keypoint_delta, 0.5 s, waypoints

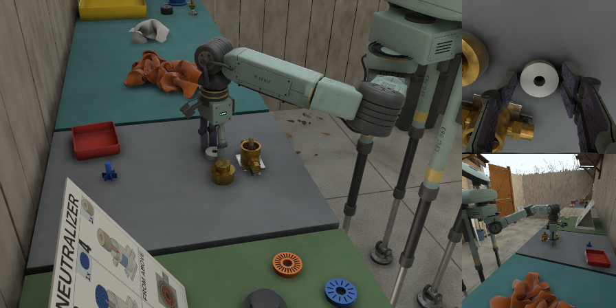R -31 611 949, 0 100 0, -49 0 87, 56. Base. Camera 1484, 1 55 83, 100 -2 0

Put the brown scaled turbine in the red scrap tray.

R531432512459496472457496480 B500500500
